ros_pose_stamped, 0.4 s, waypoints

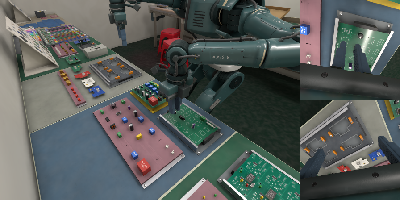R 485 -22 205, 0 0 -100, 0 100 0, 110. L 379 386 66, 0 2 -100, -94 -33 0, 17. Base. Camera 572 768 454, -20 -75 -63, -96 29 -4
right_pose: {position: {x: 0.4849, y: -0.0215, z: 0.2049}, orientation: {x: 0.000, y: 1.000, z: 0.000, w: 0.000}}
right_gripper: {position: 0.1100}
left_pose: {position: {x: 0.3792, y: 0.3860, z: 0.0658}, orientation: {x: -0.817, y: 0.577, z: 0.008, w: 0.008}}
left_gripper: {position: 0.0170}
base: {forward: 0.0000, left: 0.0000, turn_left: 0.000}

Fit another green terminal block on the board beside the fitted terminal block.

right_pose: {position: {x: 0.4846, y: -0.0219, z: 0.2050}, orientation: {x: 0.000, y: 1.000, z: 0.000, w: 0.000}}
left_pose: {position: {x: 0.5166, y: 0.3194, z: 0.0660}, orientation: {x: -0.817, y: 0.577, z: 0.006, w: 0.005}}
